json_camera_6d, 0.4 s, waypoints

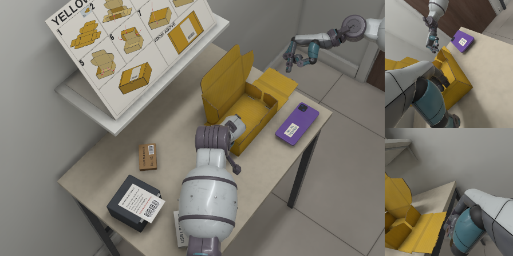R 345 -210 1671, -50 86 10, -78 -50 39, 0, tips 30 55 100, 26 59 153, 8 54 93. L 93 41 1475, -23 32 92, -64 67 -38, 75, tips 21 -11 153, 29 -106 155, 6 -106 154. Base. Camera 1338, -5 -53 -85
{"right": {"position": [0.345, -0.210, 1.671], "rotation": [-0.383, -0.112, -0.917, -0.778, -0.496, 0.385], "gripper": 0.000, "thumb": [0.030, 0.055, 0.100], "index": [0.026, 0.059, 0.153], "middle": [0.008, 0.054, 0.093]}, "left": {"position": [0.093, 0.041, 1.475], "rotation": [0.737, 0.674, -0.050, -0.637, 0.668, -0.385], "gripper": 0.075, "thumb": [0.021, -0.011, 0.153], "index": [0.029, -0.106, 0.155], "middle": [0.006, -0.106, 0.154]}, "base": [0.000, 0.000, 0.000]}

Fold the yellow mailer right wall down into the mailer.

{"right": {"position": [0.338, -0.182, 1.692], "rotation": [-0.378, -0.128, -0.917, -0.776, -0.497, 0.390], "gripper": 0.000, "thumb": [0.030, 0.055, 0.099], "index": [0.026, 0.059, 0.154], "middle": [0.008, 0.054, 0.093]}, "left": {"position": [0.091, 0.055, 1.497], "rotation": [0.737, 0.674, -0.048, -0.637, 0.669, -0.384], "gripper": 0.075, "thumb": [0.021, -0.010, 0.153], "index": [0.029, -0.106, 0.155], "middle": [0.006, -0.106, 0.154]}, "base": [0.000, 0.000, 0.000]}
